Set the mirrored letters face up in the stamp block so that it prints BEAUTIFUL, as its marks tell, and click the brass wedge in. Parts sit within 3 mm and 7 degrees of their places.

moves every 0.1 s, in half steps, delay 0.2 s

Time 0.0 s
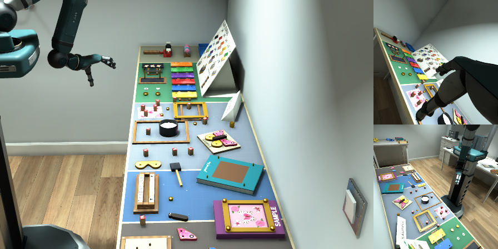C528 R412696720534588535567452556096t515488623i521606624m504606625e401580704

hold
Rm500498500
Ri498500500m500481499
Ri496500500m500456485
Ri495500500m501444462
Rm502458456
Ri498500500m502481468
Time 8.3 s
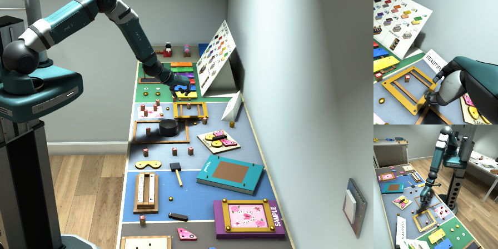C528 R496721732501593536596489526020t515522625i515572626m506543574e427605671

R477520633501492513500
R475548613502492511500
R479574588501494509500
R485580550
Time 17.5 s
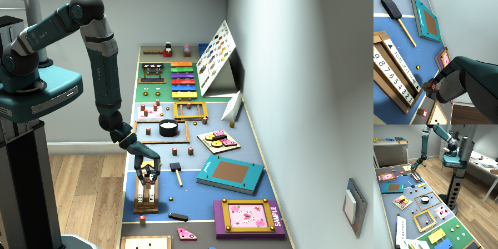C528 R469731573503590457600500507005t515531624i516559626m506544572e430594594

R499514498
R499500498500500500500
hold
hold
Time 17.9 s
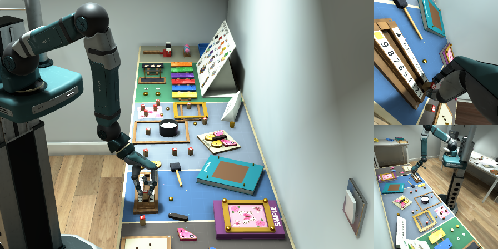C528 R468736572503590457600500507005t515531624i516559626m506544572e432599592

hold
R502504499498498497500
R502506499494498494500
R502510499
R500512500
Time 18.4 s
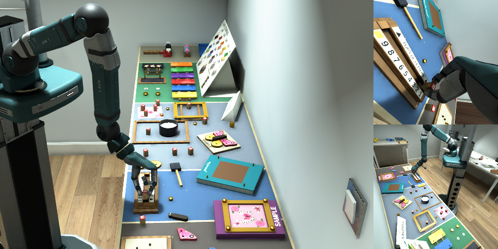C528 R468736572504590456600499507005t515531624i516559626m506544572e432599592

R501512497
R500512496
R500510496498500501500
R500506496
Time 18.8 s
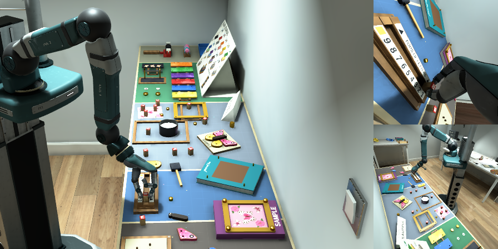C528 R468739571506589454600498508005t515531624i516559626m506544572e434603591

hold
R499502498
hold
R500500500
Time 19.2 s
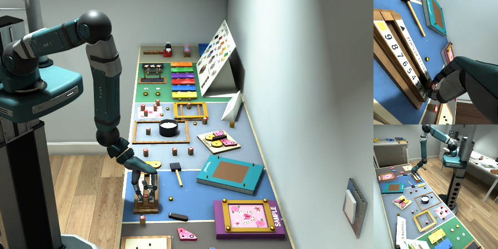C528 R468740571505589454600498508005t515531624i516559626m506544572e434604590

Rt501502500i500499500
R500500500t500501500
R500502500t500499500i500501500
Rt500496500i500503500
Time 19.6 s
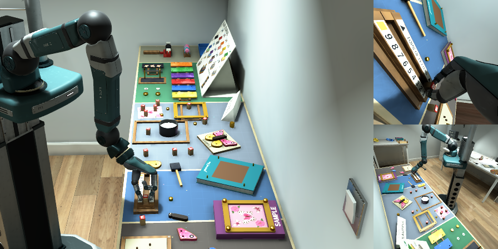C528 R468740571505589454600498508006t515531624i515560626m506544572e434604590

R500502500t500494500i500505500
R500500500t500490500i499512500m500500501
R500494500t500495500i500510500m500500502
R500476496503506498500
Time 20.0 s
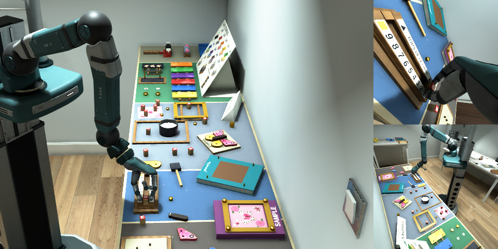C528 R468740571505589454600498508014t515525625i515565626m506544572e434604590

R500462488510514494500
R498464473525536488500
R496478456540556482500i499500500
R493488444549570477500
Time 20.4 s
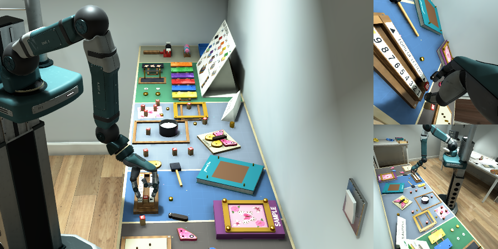C528 R468735569504592461600494496020t515523624i516572626m506544574e431599590

R490494441551574476500
R488498442550576474500
R486502443549576472500
R483508445546574471500
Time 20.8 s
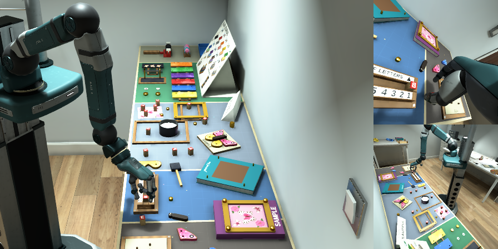C528 R467733559509599492583488445020t515523624i515572626m506544574e425597583

R482514448542570473500
R484524461532552479500
R490530474520534486500
R495524487508516493500
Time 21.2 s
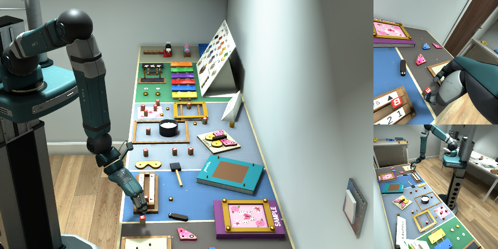C528 R465735551527596512550497413020t515523624i515572626m506544574e423599578

hold
hold
hold
R504512502500500500500t500505500i500492500
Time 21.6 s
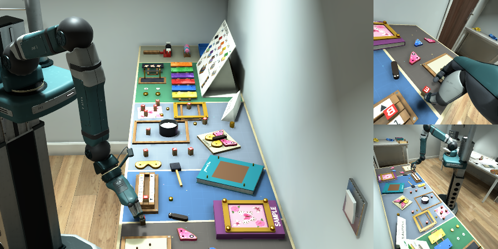C528 R464739548532594514540500408020t515523624i515572626m506544574e423604574

R508524507501500497500
R509528508t500505500i501492499
R506520506t500505500i501492499
R501512502t500504500i501493500
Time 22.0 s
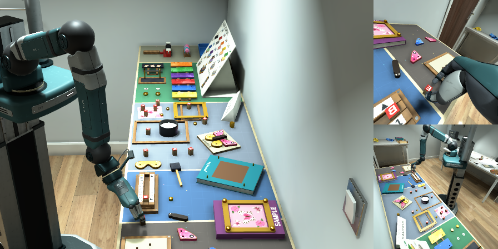C528 R466742549533593515540500408013t515527624i515565626m506544574e424606574

R500504500t500504500
Rt500505500i501495500
R500500500498498501500t500502499i500498499
R503500501494488510500m500500499
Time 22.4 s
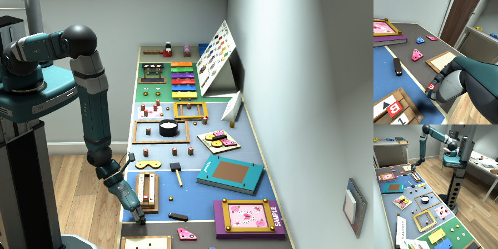C528 R466744550533593515541500409006t515530625i516559626m506544574e426609574

R505500501490474519500i500498499m500500498
R508500502482458529500
R508500502476448535500
R507500505472442532500
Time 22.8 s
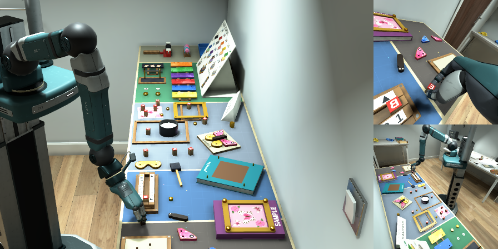C528 R466744550520597512555499417006t515530624i516559626m506544572e426607575

R508500507469440530500
R507502508467438526500
R505502509463440524500
R502504511460440518500
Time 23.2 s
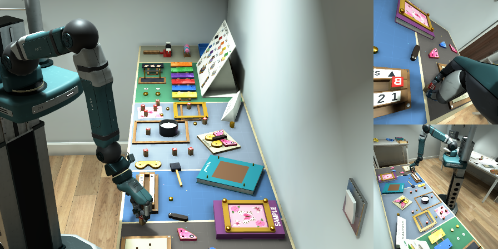C528 R467744550499600497582499442006t515530624i516559626m506544572e426606577

R500504512458444515500
R498504508462454510500
R500504507469464506500
R500504504481480504500
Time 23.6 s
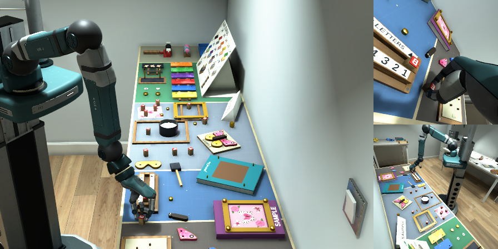C528 R467745551494593464599500483006t515530624i516559626m506544572e429607579

hold
hold
hold
R500482500
